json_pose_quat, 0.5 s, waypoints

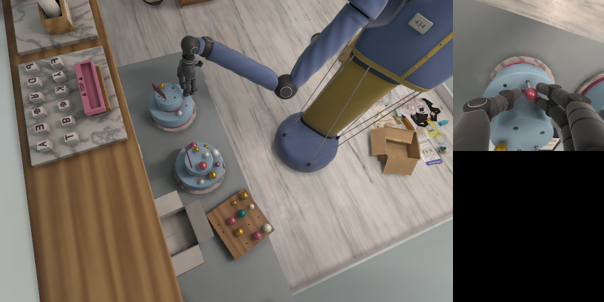R 645 -777 169, 25 -1 -97, 39 92 9, 25, tips 0 -25 176, 15 23 178, -15 23 178. Base. Camera 1157 -250 1262, -31 -13 -94, -57 82 7
{"arm": {"position": [0.645, -0.777, 0.169], "rotation": [0.122, 0.203, 0.971, 0.021], "gripper": 0.025, "thumb": [0.000, -0.025, 0.176], "index": [0.015, 0.023, 0.178], "middle": [-0.015, 0.023, 0.178]}, "base": [0.000, 0.000, 0.000]}

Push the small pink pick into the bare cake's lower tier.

{"arm": {"position": [0.645, -0.779, 0.171]}}
